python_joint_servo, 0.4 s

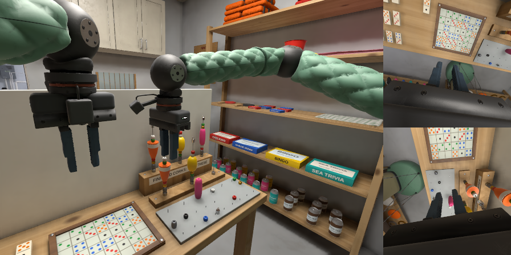R joints 112 9 -98 102 110 -81 -11, 619 207 210, 0 -1 -100, 98 19 0, 24. L joints -45 105 62 125 108 -96 52, 567 411 257, 0 0 -100, 5 -100 0, 24. Torso joints 539. Camera 215 438 401, 77 -58 -25, -60 -80 3
right.servo_j([1.957, 0.160, -1.717, 1.784, 1.920, -1.420, -0.197])
right.gripper.move(0.024)
left.servo_j([-0.782, 1.840, 1.086, 2.185, 1.886, -1.684, 0.899])
left.gripper.move(0.024)
torso.move(0.539)

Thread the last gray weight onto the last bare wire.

right.servo_j([1.878, 0.118, -1.768, 1.875, 1.811, -1.331, -0.280])
left.servo_j([-0.781, 1.841, 1.086, 2.185, 1.887, -1.684, 0.900])
